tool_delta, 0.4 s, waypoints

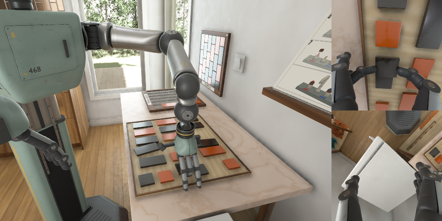R -238 231 211, 0 100 0, 50 0 87, 126, tips 0 -75 145, 23 74 147, 0 74 147, -23 74 147. L 65 487 523, 1 100 0, -25 0 97, 42, tips 0 31 129, 23 -85 142, 0 -29 131, -23 -87 141. Base. Camera 520, 0 44 90, 100 0 0

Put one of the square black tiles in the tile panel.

R500500500500500500500 L496560468500500500485t500489496i500506503m500518493r500504502 B500500500
